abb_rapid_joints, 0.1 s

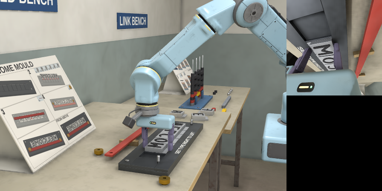R joints -61 54 -33 90 23 55 88, 496 373 35, 0 0 -100, 100 0 0, 64. Torso joints 524. Camera 148 1358 383, 34 -92 -19, -94 -34 0
MoveAbsJ [-60.7,54.4,-33.0,90.0,22.9,54.9,87.8], vmax, fine, tool0;
g_MoveTo 64.5;
Set_torso [524.2];

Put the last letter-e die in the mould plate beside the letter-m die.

MoveAbsJ [-60.8,53.3,-33.6,90.0,21.8,56.2,87.7], vmax, fine, tool0;
